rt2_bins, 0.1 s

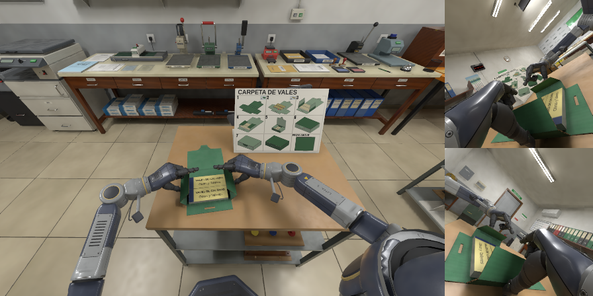R 487 -79 64, 28 67 -69, 27 63 73, 68, tips 15 -11 123, 15 100 126, 6 43 74, -10 40 66, -21 39 59. L 487 66 62, 28 -67 -68, -26 63 -73, 69, tips 14 11 123, 15 -102 125, 6 -43 74, -10 -40 66, -21 -39 59. Base. Camera 114 -12 585, 70 -10 -70, -14 -99 0

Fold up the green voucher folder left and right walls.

0 128 133 130 130 126 122 79 128 129 129 128 128 128 128 128 128 128 128 128 128 128 128 128 123 130 126 126 133 108 128 128 128 128 128 128 128 128 128 128 128 128 128 128 128 128 128 128
